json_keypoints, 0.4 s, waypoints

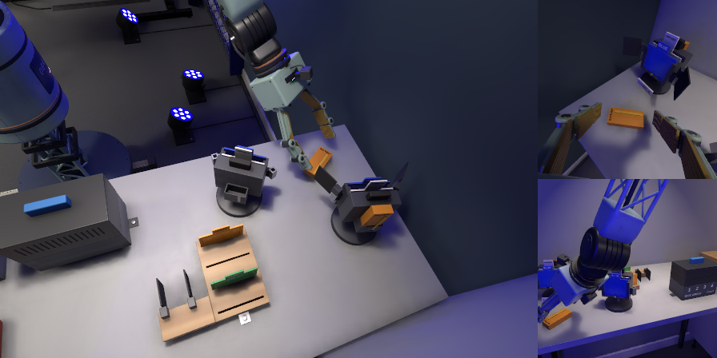R 837 -594 68, 40 -56 -72, -81 -59 0, 121. Camera 491 -982 714, 25 44 -86, 94 -34 10
{"arm": {"points": [788.6, -527.0, 154.8, 894.1, -552.5, 67.5, 779.8, -635.7, 68.2]}}

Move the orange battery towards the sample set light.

{"arm": {"points": [797.6, -539.9, 117.1, 903.6, -565.0, 30.4, 789.3, -648.3, 30.0]}}
